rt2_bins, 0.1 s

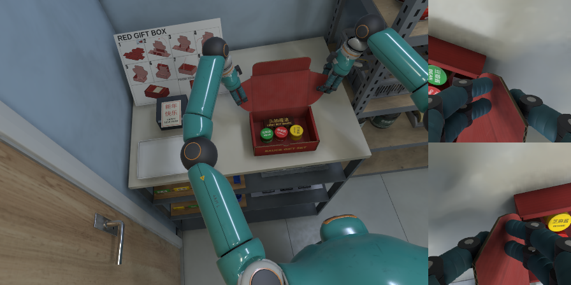R 642 -79 146, 1 32 -95, -98 18 5, 10, tips 0 -14 145, 12 14 147, -12 12 147. L 644 207 146, 3 -25 -97, 96 27 -4, 13, tips 0 15 145, 12 -15 147, -12 -15 146. Base. Camera 42 249 929, 48 7 -87, -8 -99 -12

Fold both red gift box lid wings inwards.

0 125 129 129 121 132 113 254 128 129 128 128 126 128 128 127 128 125 127 129 133 130 143 246 128 127 128 128 129 128 128 129 128 128 128 128
